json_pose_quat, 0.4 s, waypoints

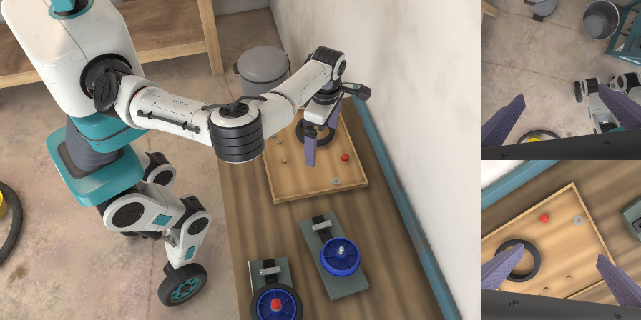R 432 -443 106, -1 -1 -100, -91 -42 1, 128. L 319 315 253, 0 0 -100, 0 -100 0, 128. Base. Camera -67 -951 994, 27 53 -80, 81 -57 -10
{"right": {"position": [0.432, -0.443, 0.106], "rotation": [0.006, 0.844, -0.537, 0.000], "gripper": 0.128}, "left": {"position": [0.319, 0.315, 0.253], "rotation": [0.001, -1.000, 0.000, 0.000], "gripper": 0.128}, "base": [0.000, 0.000, 0.000]}

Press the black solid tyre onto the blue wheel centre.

{"right": {"position": [0.494, -0.350, 0.063], "rotation": [0.000, 0.844, -0.536, 0.001]}, "left": {"rotation": [0.000, -1.000, 0.000, 0.000]}}
